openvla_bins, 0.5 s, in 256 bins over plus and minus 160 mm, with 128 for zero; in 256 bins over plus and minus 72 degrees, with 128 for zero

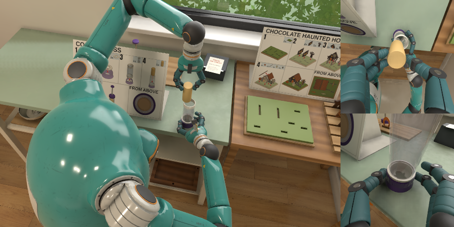R 72 32 1167, -31 -50 81, 92 -37 13, 57, tips 0 -28 147, 12 54 146, -12 40 147. L 69 -105 1006, -2 63 78, 99 13 -8, 31, tips 0 24 145, 12 -24 146, -12 -23 146. Base. Camera 954, 3 -63 -78

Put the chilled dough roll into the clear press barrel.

128 128 128 128 128 128 85 128 128 128 128 128 128 128 128 128 139 133 140 128 128 128 33 128 128 128 128 128 128 128 128 128 128 128 128
